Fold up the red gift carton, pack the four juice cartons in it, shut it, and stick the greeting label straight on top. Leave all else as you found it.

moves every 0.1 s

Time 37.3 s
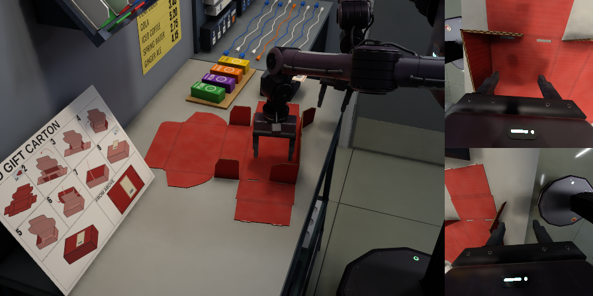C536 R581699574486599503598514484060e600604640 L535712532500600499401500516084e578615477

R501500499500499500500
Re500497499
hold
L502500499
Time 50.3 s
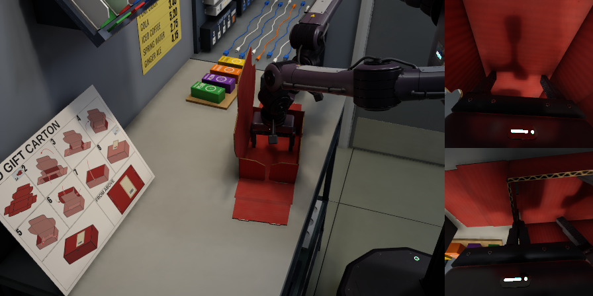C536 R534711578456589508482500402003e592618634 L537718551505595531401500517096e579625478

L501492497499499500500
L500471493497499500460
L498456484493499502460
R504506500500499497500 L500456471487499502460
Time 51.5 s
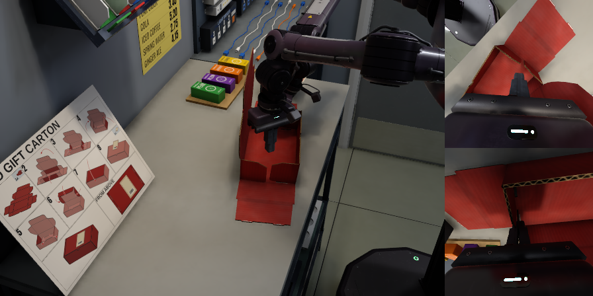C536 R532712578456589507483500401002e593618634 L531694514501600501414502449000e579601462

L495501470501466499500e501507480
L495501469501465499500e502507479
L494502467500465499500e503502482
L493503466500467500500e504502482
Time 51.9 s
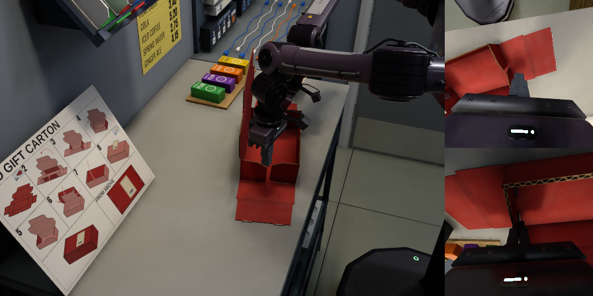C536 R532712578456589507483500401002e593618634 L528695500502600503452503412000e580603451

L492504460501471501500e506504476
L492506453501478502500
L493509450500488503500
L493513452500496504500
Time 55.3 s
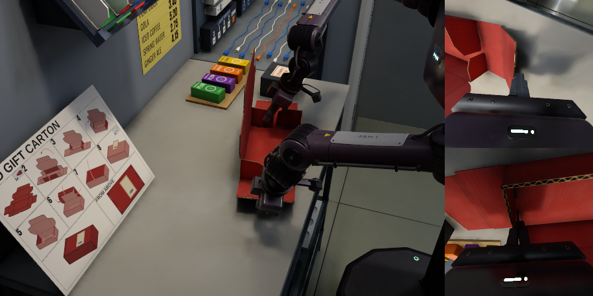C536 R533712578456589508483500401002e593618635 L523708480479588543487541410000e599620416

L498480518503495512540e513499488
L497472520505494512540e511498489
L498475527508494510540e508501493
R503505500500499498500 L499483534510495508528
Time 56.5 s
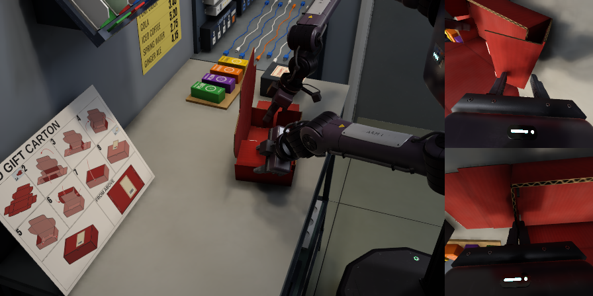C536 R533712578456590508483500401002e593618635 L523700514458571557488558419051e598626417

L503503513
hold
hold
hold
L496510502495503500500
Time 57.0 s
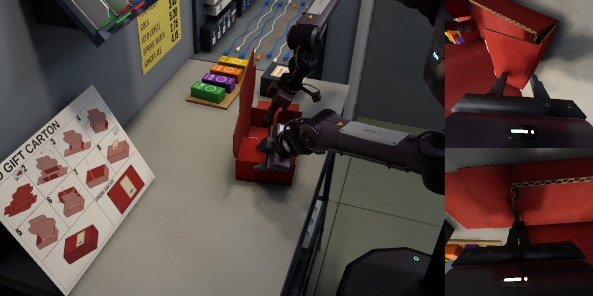C536 R533712578456590508483500401002e593618634 L524700516458571557488557419051e597627419

L492518504490505501500
L493518504486503502500
L497516502484501503500
L500513501483500503500
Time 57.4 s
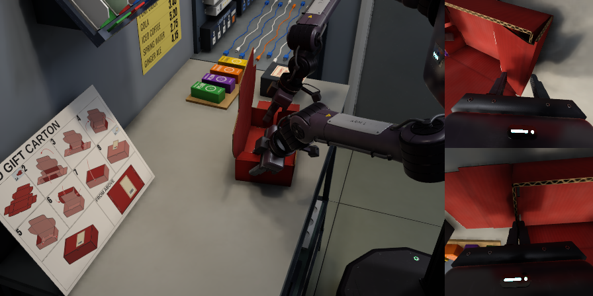C536 R533712578457590507483500401002e593618634 L521706518459578547482544412050e590626427

L501512501483500503500e484493525
L501511501483500503500e484493528
L501510500484500503473e487497526
L500507496487499504500e491497519
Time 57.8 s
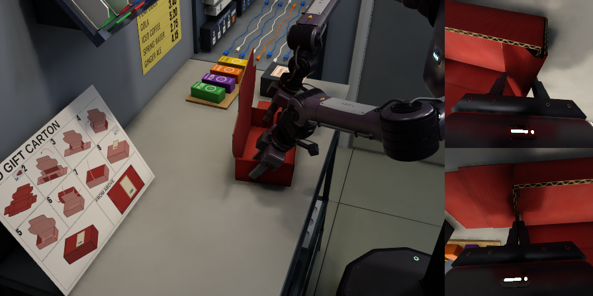C536 R533712578457590507483500401002e593618634 L521711518454586524480517403050e584624438

L499505491490499504500
L499503489491500504500
L499502489492500504500
L499500493
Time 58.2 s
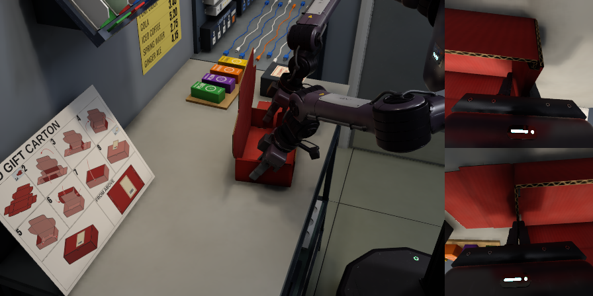C536 R533712577457590507484500401002e593618634 L521713515449585512480502402026e582623442

hold
hold
L500501496499499500490
L500501496499499500490
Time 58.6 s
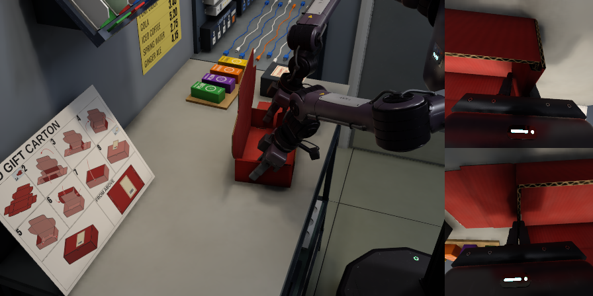C536 R533712577457590506485500401002e593618634 L521713515448585511480501402026e582623442

L500501496499500500490
hold
L501501496498500500490
L501501497498500500490
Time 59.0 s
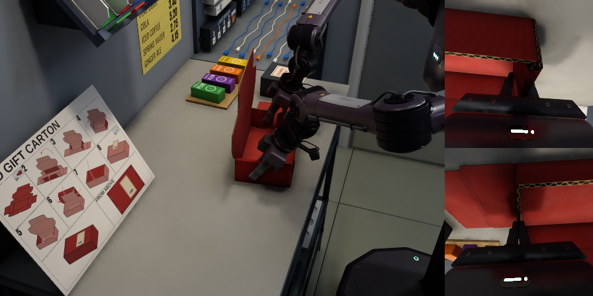C536 R533712577457590507484500401002e593618634 L520713515448585512480502402022e582623442

L501501497498500500490
hold
hold
L501501498498500500490
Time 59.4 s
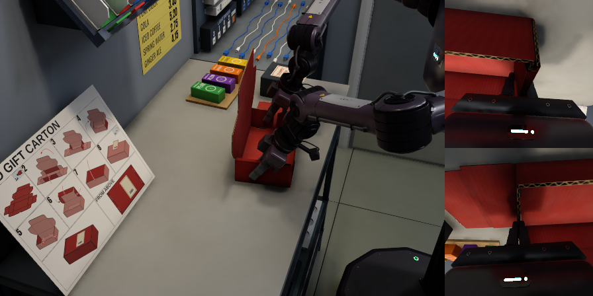C536 R533712577457590507484500401002e593618634 L520713514448585512480502402018e583623441

L501501498498500500490
L501502499498500500491
L501502500498500500492
L501502500499500500493
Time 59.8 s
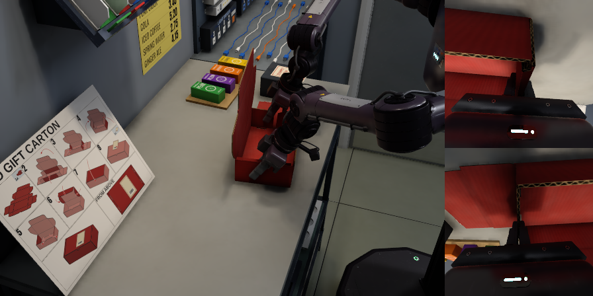C536 R533712577457590507484500401002e593618634 L520713514448585511481501402012e582623442

L501502501499500499494
L502502501499500499494
L502502502500500500495
L502502502500500500495
hold
L502502503501500500506
L502506503
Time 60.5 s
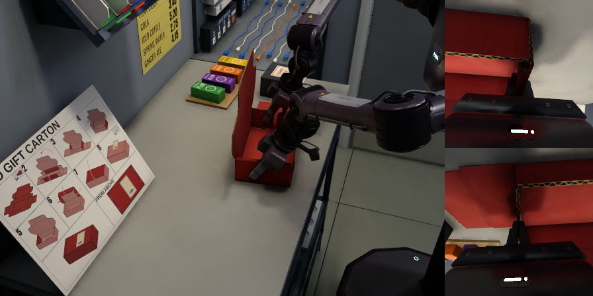C536 R533712577457590507484500401002e593618634 L520713513448585510481500402008e582623442

L502510503
L502514502
L502519502
L502518502
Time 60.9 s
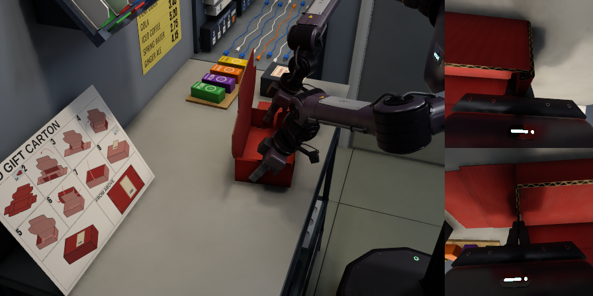C536 R533712577457590507484500401002e593618634 L520715513448585510481500402009e582624443

L502518502501500500506e499507506
L502518502501500500500
L501517502
hold
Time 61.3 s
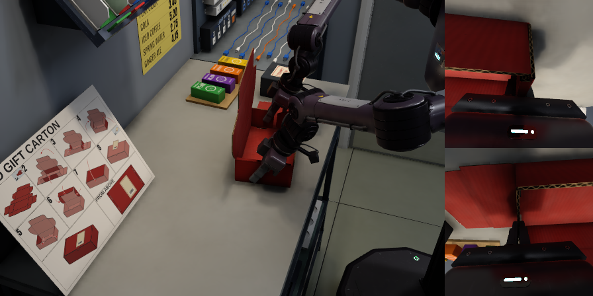C536 R533712577457590507484500401002e592618634 L520716513449586510481500402009e582624444

hold
R502502502500500498524 L501509502501500502490
R502501502e499496500 L501503502
R502500502 L501501503
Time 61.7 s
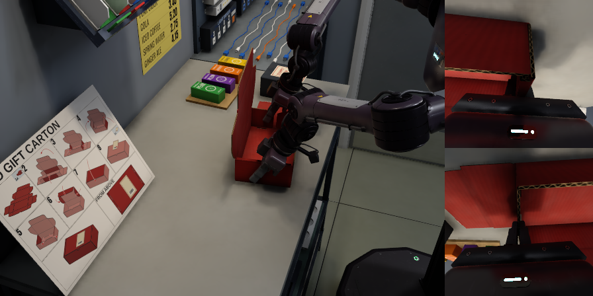C536 R533712578457590507484500401012e593618634 L520716513449586510481499402009e582624443

R503498502
R504485501500501496500 L501499502
R505473500499502493500 L501496501
R505467499499502492500 L501495500501500501500
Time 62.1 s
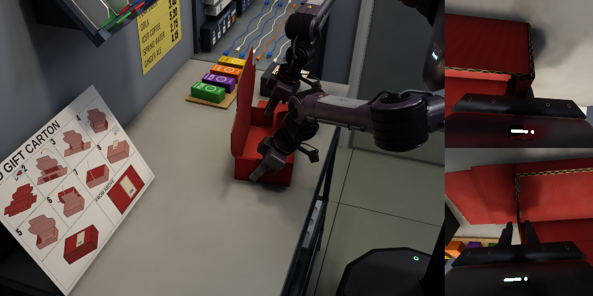C536 R534704578464593506482500402026e593615635 L520715514448585510480500402009e582623443

R504469499499502492500 L501493500
R503481499 L502495500
R502494499500501498500
hold
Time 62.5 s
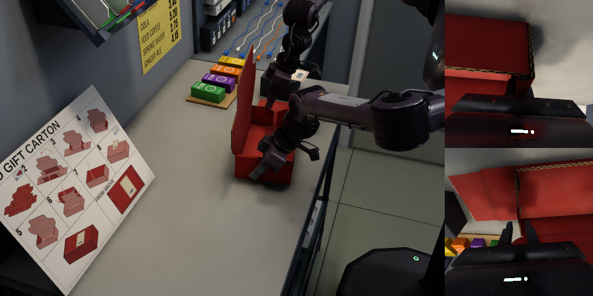C536 R535697578470595506480500402026e593612634 L520714514448585510480500402009e582623443

hold
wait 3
L502499499
hold
hold
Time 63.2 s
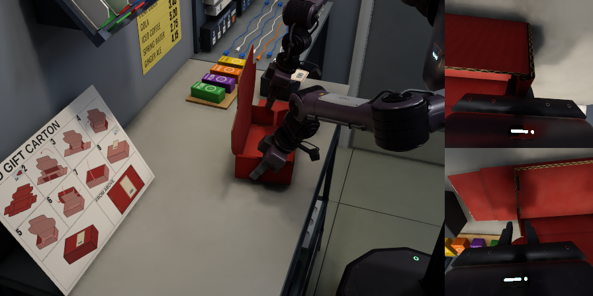C536 R535697578470595506480500402026e592612634 L521714514448585510480500402009e582623442

L501499499
hold
L502499494501499500500
L504499485501496500500
L506499475500494500500
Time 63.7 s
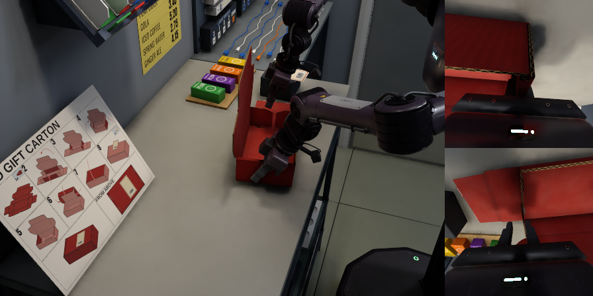C536 R535697578470595506480500402026e592612634 L521714509448585508484500401009e583623440

L508499466500492500500e508497480
L508499466501492500500
L506499472500493500500
L504502483500495500500
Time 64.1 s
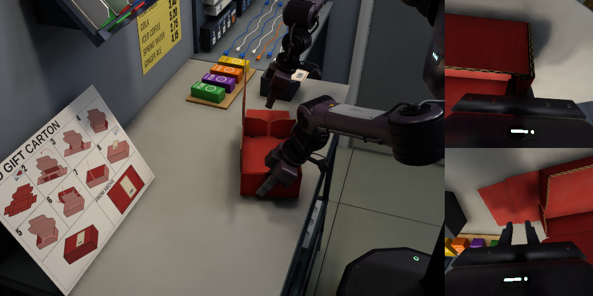C536 R535697578470595506480500402026e592612634 L524714496447585502495500400009e587622432

L503508493
L501509498
L501504500
L501503500
hold
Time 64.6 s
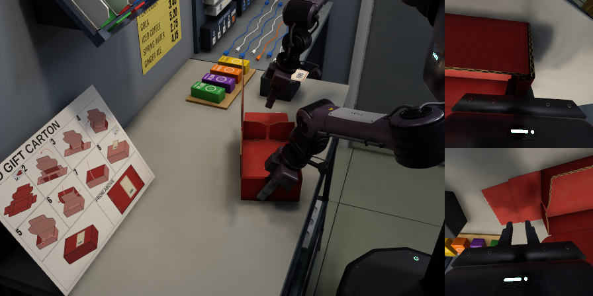C536 R535697578470595506480500402026e592612634 L524716496449586502496500400009e588623431

hold
R495498508497492490474e499494498
R491498518495486482500e498494497 Le499500501
R493499529496489485500
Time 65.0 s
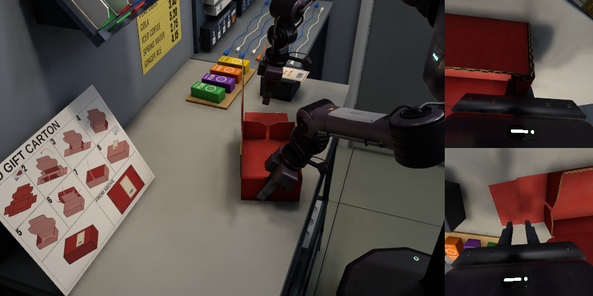C536 R532697583486599499493498400026e592610634 L524716496449586502496500400009e587623431

R501503538498494491500
R505506543500498496500
R506510541501500498500
R505521529
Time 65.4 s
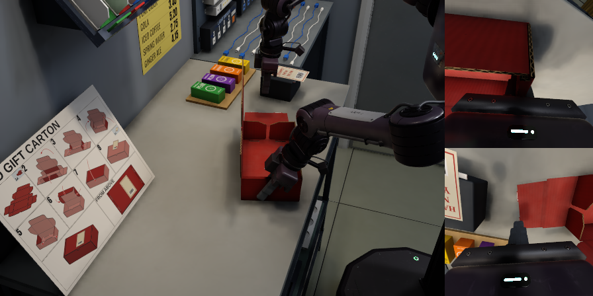C536 R534701601493600498496498400000e598612639 L524716496449586502496500400009e587622431

R503530516
R501521507501500500500
R501506501
hold
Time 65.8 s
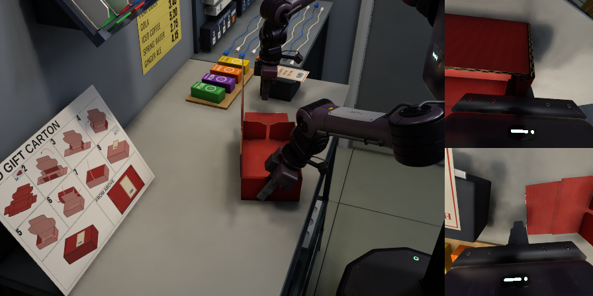C536 R534709604493600499496498400000e599615640 L524716496449586502496500400009e587622431

hold
hold
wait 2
R500498498
hold
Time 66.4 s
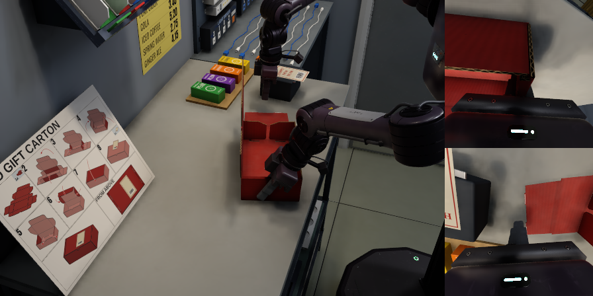C536 R534708604493600499496499400000e599615640 L524716496449586502496500400009e587622431

R501499499
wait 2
R502514499e495502496 L501503499502500502500
R502527499e491506494 L501502499504500502500
R502523498499501500500
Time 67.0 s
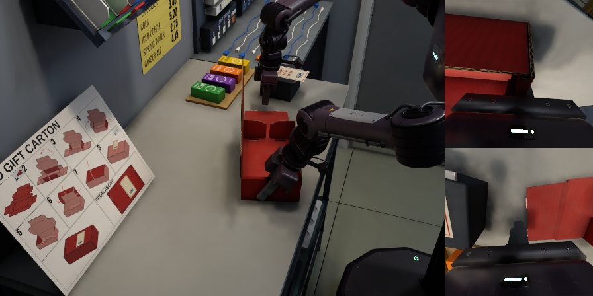C536 R534715604493600499496499400000e598616639 L524716496449586504496503400009e588623430

R501513496498500500500
R501505494498500500500
R501501492498500500500
R501499492498500501500
